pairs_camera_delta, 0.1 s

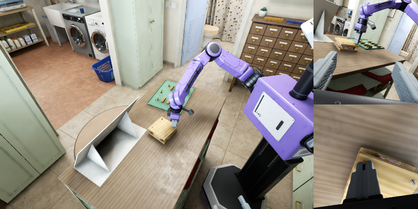R 107 120 1045, 0 74 67, -16 66 -73, 2. L 269 373 637, -27 -69 67, 96 -28 10, 94. Base. Camera 868, -1 -74 -67

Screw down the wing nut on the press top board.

R: position x=+0 y=-1 z=+1 rotation rx=+0.2 ry=+25.5 rz=+23.1 grip=-1 | L: position x=+0 y=+0 z=+0 | base forward=+0 left=+0 turn_left=+0.0
